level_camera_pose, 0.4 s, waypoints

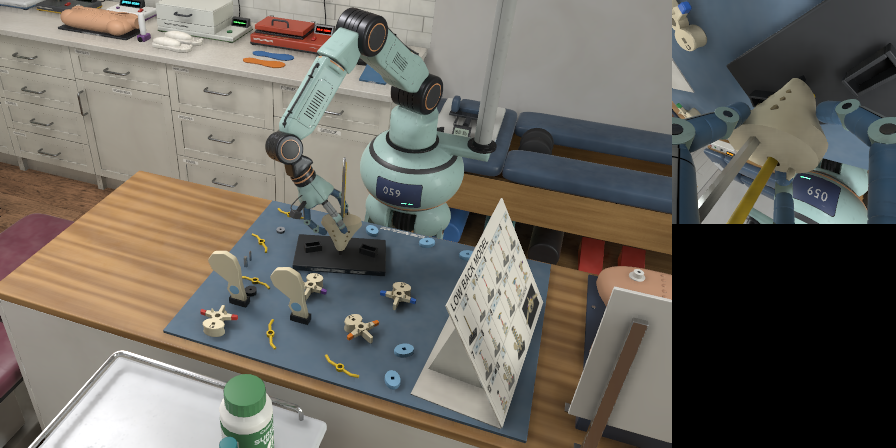R 31 937 1353, 53 85 -2, -38 26 89, 64, tips 0 -41 146, 35 19 146, -35 20 146. Base. Camera 1054, 2 57 82, 100 -3 0
R508734588553585498462526589064t500500500i500500500m500500500 B500500500

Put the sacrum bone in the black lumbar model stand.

R508739588552585497462526589051t500501500i498499499m501499500
